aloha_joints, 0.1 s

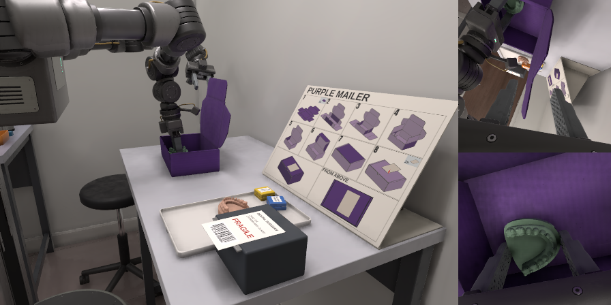R joints 97 -15 -115 89 -66 0 19, 453 75 33, 13 -1 -99, -8 -100 0, 63. L joints 97 41 -96 76 -55 53 55, 590 190 241, -15 -81 -57, 98 -7 -17, 44. Torso joints 701. Base. Camera 221 -893 330, 39 87 -29, 92 -40 0
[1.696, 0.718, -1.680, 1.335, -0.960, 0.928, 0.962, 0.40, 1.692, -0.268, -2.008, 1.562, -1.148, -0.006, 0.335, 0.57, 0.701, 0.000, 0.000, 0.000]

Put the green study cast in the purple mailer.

[1.695, 0.718, -1.680, 1.335, -0.959, 0.929, 0.961, 0.40, 1.670, -0.271, -2.023, 1.547, -1.137, -0.024, 0.327, 0.48, 0.701, 0.000, 0.000, 0.000]
